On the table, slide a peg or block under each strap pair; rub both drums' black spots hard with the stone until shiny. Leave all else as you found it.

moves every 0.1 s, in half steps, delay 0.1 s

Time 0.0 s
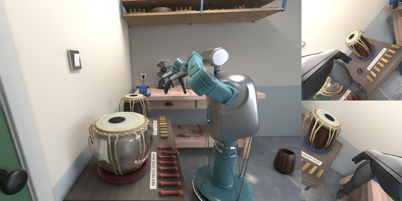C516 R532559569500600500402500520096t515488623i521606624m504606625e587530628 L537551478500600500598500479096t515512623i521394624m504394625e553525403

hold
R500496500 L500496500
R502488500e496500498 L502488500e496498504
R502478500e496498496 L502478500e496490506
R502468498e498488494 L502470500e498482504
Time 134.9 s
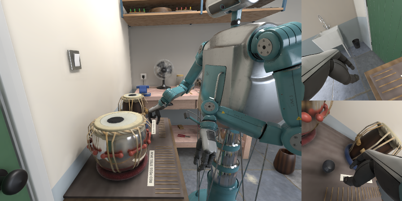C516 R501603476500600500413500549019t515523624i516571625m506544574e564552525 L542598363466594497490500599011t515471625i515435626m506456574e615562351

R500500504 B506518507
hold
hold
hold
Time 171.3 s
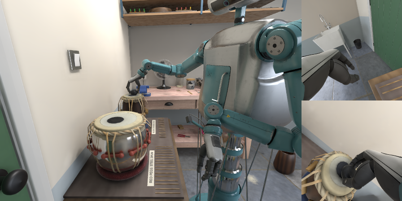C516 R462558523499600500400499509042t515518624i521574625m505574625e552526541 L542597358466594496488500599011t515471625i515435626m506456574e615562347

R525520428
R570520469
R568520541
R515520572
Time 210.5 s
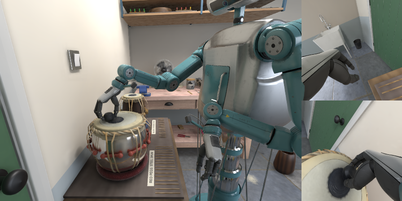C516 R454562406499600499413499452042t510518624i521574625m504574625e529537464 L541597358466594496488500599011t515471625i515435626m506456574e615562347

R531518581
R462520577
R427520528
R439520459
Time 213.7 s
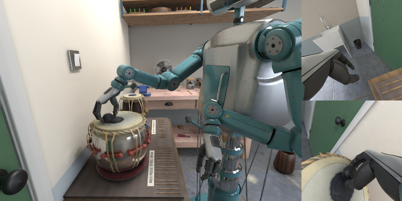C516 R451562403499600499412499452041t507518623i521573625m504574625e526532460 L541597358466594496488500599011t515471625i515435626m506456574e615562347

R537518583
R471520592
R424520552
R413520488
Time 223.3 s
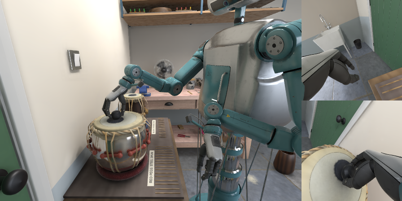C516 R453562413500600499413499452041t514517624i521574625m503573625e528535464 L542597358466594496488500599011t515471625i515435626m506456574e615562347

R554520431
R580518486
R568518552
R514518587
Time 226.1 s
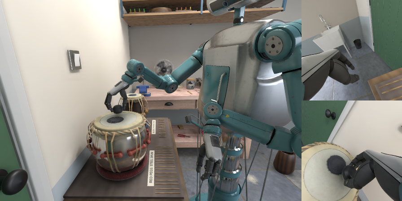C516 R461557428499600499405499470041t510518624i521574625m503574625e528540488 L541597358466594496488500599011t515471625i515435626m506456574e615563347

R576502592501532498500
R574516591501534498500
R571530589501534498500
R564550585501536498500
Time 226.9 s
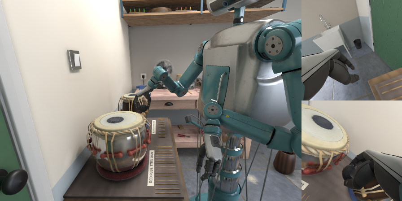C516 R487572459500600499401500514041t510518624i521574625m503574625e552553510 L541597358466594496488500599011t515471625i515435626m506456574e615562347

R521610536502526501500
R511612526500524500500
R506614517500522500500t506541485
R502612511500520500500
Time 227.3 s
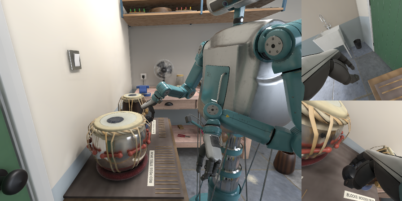C516 R491597468500600499406500535041t510518624i521574625m503574625e567559511 L541597358466594496488500599011t515471625i515435626m506456574e615562347

R499608508500518500500
R497592503500514500500
R497574501502510501500
R498550499
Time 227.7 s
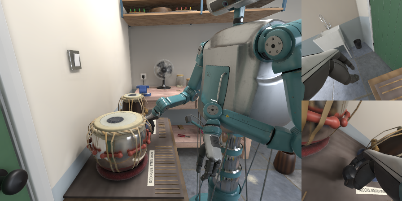C516 R491617469500600499411501545041t509518624i521574625m503574625e570561506 L541597358466594496488500599011t515471625i515435626m506456574e615562347

R498530499500502500500
R498514499
hold
R502512501
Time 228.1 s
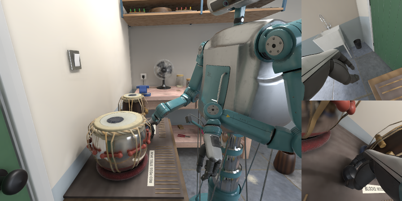C516 R491623469499600500412499547041t507517623i521573625m503574625e570562503 L542597358466594496488500599011t515471625i515435626m506456574e615562347

hold
hold
R502514501t505522496i500487497m501493498
Rt500499500i500499500m500499500
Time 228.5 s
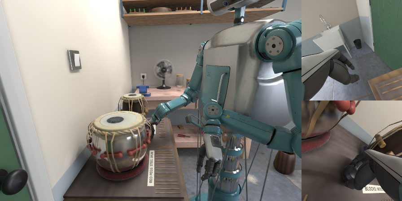C516 R490623469499600500412499547042t507517623i521573625m503574625e570562503 L542597358466594496488500599011t515471625i515435626m506456574e615562347

Ri500501500m500501500
R503512499t500499500i499502500m500502500
R503504499i500502500m500502500
R500492500t500498500i500503500m500503500
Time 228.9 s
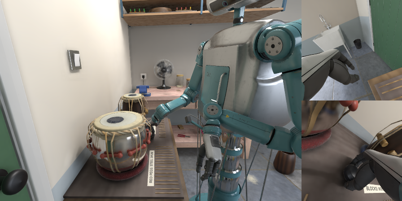C516 R491625469500600500412500547046t506514623i521575625m503576625e570562502 L541597358466594496488500599011t515471625i515435626m506456574e615562347

R502472501t504493500i500508500m500508500e498496512
R506450500t506490500i500515500m501512500e499494519
R525434503t506492501i500512500m501510500
R543426506t504496501i500505500
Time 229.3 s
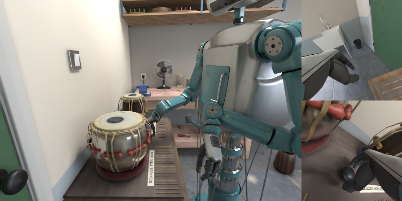C516 R493616470500600500412500547068t512506624i521589625m504587625e571561506 L541597358466594496488500599011t515471625i515435626m506456574e615562347

R555424506t503499500
R557428507t502500500
R549438506
R539450504
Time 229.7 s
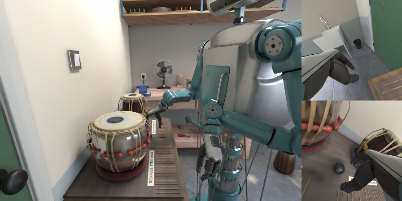C516 R503602471500600500412500547069t515505624i521589625m504589625e576561511 L541597358466594496488500599011t515471625i515435626m506456574e615562347

R523472502e505496510
R508490501
hold
hold
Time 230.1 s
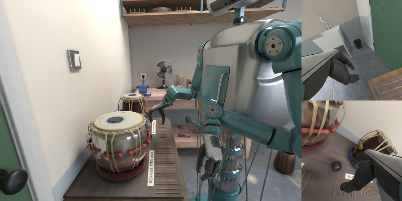C516 R507597471500600500412500547070t515504624i521589625m504589625e578560513 L541597358466594496488500599011t515471625i515435626m506456574e615562347

hold
hold
hold
hold
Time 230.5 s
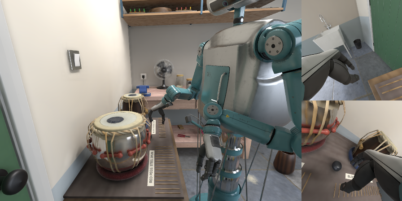C516 R507597471500600500412500547070t515504624i521589625m504589625e578560513 L541597358466594496488500599011t515471625i515435626m506456574e615562347

hold
hold
hold
hold
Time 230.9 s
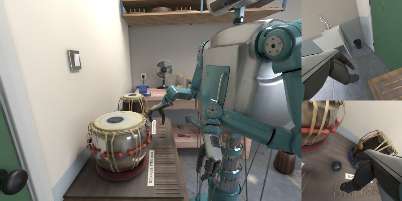C516 R507597471500600500412500547070t515504624i521589625m504589625e578560513 L541597358466594496488500599011t515471625i515435626m506456574e615562347

done
